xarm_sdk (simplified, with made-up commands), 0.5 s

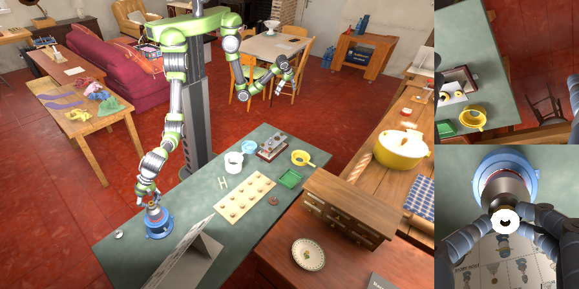R 459 -718 980, 0 1 -100, 4 100 1, 22, tips 0 -22 145, 12 17 146, -12 17 146. L 385 479 1068, 0 0 -100, 34 94 0, 126, tips 0 75 145, 12 -74 147, -12 -74 147. Base. Camera 1136 -902 1875, -56 51 -66, 69 72 -3
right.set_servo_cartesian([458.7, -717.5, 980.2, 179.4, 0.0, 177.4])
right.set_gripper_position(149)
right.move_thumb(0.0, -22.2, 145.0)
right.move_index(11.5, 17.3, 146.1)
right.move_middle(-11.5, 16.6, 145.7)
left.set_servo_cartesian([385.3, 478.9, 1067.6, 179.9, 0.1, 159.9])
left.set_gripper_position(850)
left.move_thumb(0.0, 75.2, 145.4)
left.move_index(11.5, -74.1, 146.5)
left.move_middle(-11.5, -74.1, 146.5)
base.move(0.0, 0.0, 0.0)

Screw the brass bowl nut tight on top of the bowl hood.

right.set_servo_cartesian([459.2, -718.1, 980.6, 179.9, -0.1, 112.4])
right.set_gripper_position(32)
right.move_thumb(0.0, -13.7, 142.3)
right.move_index(11.5, 11.8, 144.0)
right.move_middle(-11.5, 10.8, 143.6)
left.set_servo_cartesian([385.0, 478.8, 1067.7, 179.9, 0.1, 159.9])
base.move(-0.1, 0.2, 0.0)
